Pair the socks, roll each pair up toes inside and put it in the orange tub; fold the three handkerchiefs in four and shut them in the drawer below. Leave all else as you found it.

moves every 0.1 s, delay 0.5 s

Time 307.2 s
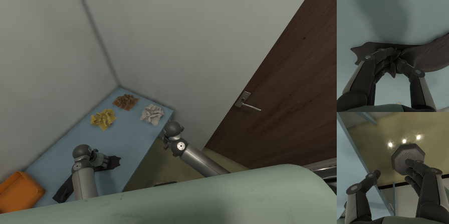C555 R507682315501600499579499438057t500462645i523536647m500536647r477536647e571639257 L398710299499600500401499486002t500509646i523494647m500489647r477492647e446640223 E491554

Lt500484493i500506497m500510496r500504497
hold
hold
Lt500487494
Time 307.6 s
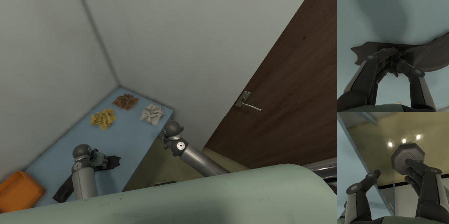C555 R507682315501600499579499438057t500462645i523536647m500536647r477536647e571639257 L398710299499600500401499486002t500510646i523498647m500490648r477497647e446640223 E491554

Lr500501500
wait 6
Le495500503
hold
Le492500505
hold
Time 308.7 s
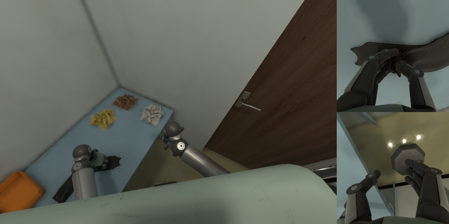C555 R507682315501600499579499438057t500462645i523536647m500536647r477536647e571639257 L398710299499600500401499486001t500507645i523503645m500488649r477500645e446640223 E491554

Le491500507
Le489500508
Le488500507
Le488499507
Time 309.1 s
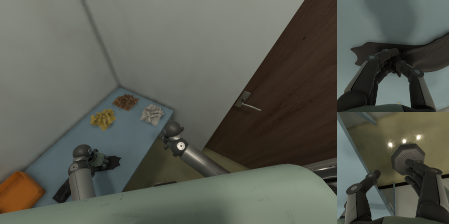C555 R507682315501600499579499438057t500462645i523536647m500536647r477536647e571639257 L398710299499600500401499486001t500507645i523503645m500488649r477500645e445640224 E491554

Le486499507
L500499500e484498507
Le482498506
Le478497504
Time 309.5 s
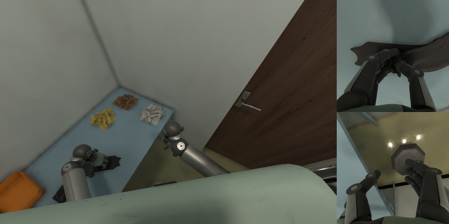C555 R507682315501600499579499438057t500462645i523536647m500536647r477536647e571639257 L398710299499600500401499486001t500507645i523503645m500488649r477500645e441640226 E491554

Le475495502
L501499501e472494500
Le468492498
Le465490497
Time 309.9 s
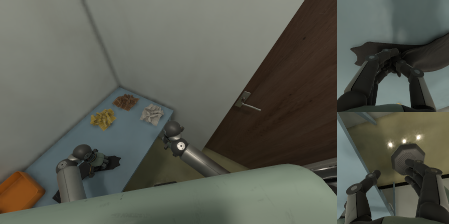C555 R507682315501600499579499438057t500462645i523536647m500536647r477536647e571639257 L398710299499600500401499486001t500506645i523503645m500488649r477500645e435640228 E491554

Le464487497
Le464485498
L500499500e464483499
Le464482501
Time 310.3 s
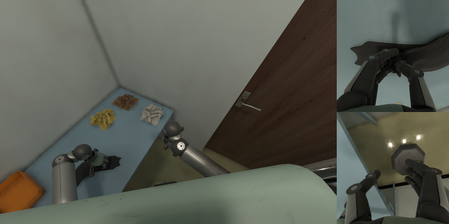C555 R508682315501600499579499438057t500462645i523536647m500536647r477536647e571639257 L398710299499600500401499486001t500506645i523503645m500488649r477500645e424638228 E491554

L501499500e466481503
Le468479505
L501496500501500497500e475482504
L501493500501500495500e484488502
